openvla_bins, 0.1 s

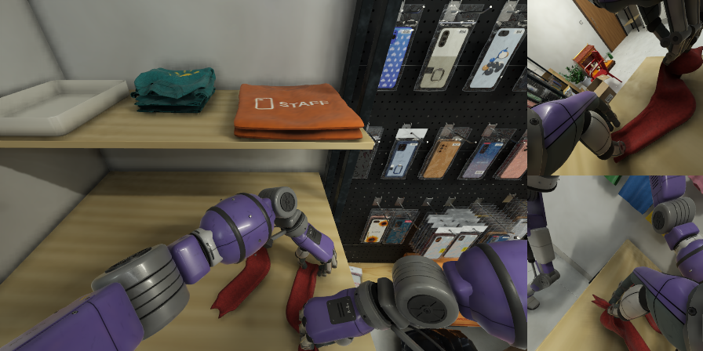R 99 308 427, -7 74 67, -100 -3 -7, 0, tips 18 46 124, 21 59 125, 5 45 125, -13 48 122. L 126 239 592, 2 76 65, -94 -21 28, 27, tips 15 -26 124, 21 -68 126, 4 -68 126, -12 -69 121. Base. Head 0 36. Camera 1365, 0 -81 -59

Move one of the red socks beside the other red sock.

128 128 128 128 128 128 0 128 128 128 128 128 128 128 128 128 128 128 128 129 130 129 128 128 128 75 128 128 128 128 128 128 128 128 128 128 128 128 128 128 128 128 128
